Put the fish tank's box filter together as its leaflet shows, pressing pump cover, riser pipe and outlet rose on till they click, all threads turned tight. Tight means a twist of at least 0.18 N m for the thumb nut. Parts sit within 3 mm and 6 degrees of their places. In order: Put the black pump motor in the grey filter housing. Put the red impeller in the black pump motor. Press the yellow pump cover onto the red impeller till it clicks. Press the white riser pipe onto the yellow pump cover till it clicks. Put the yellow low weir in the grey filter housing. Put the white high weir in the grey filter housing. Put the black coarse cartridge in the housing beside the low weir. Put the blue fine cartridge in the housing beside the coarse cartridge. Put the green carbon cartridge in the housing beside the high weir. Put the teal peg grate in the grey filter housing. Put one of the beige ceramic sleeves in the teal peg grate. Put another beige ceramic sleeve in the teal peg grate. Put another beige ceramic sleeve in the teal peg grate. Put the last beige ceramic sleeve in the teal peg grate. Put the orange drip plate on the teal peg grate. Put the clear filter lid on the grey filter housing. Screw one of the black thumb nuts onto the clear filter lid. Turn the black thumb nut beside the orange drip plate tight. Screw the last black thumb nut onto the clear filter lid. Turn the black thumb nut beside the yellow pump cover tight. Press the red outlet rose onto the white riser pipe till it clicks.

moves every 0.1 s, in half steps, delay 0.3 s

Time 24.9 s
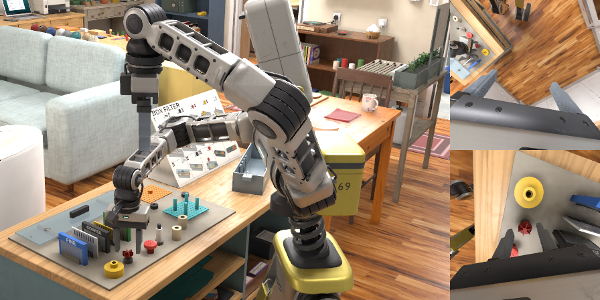C521 R444710598500600500400500508047e471643664 L467594511500600500512500401110e527569483

hold
R500500500500500500460
R500500500500500500460
R500500500500500500467
hold
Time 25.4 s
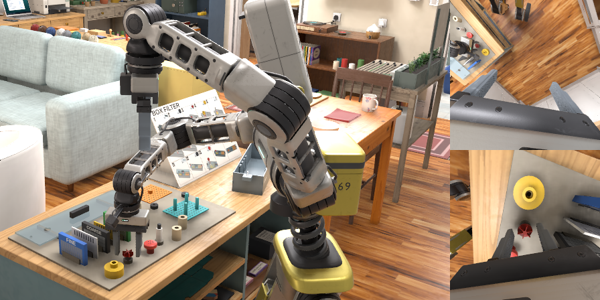C521 R444711598500600500400500508047e471645664 L467594511500600500512500401110e527569483

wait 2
R500478500
R502454502
R507432515
R516422531
R528436558
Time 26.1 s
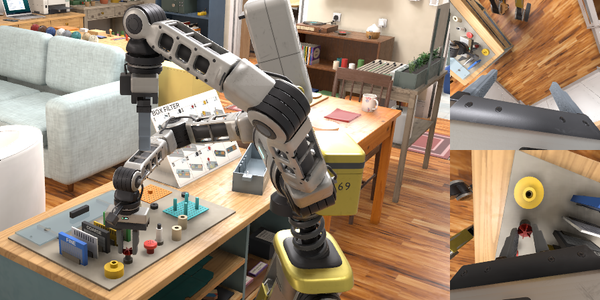C521 R444708598500600500400500508028e471644664 L467594511500600500512500401110e527569483

R538460581
R545480596
R547492598
R549498598
R547498598
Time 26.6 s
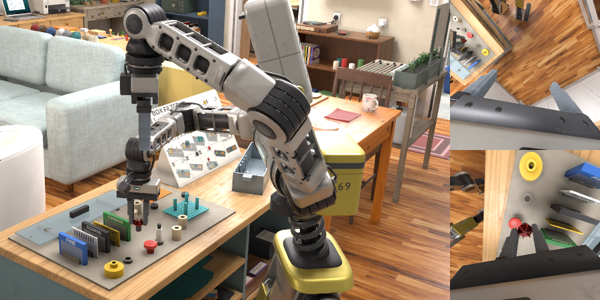C521 R451693613500600500400500508028e476636677 L467594511500600500512500401110e527569483

R546498600
R547498598500498498500
R549498598
R549496598
R551496596
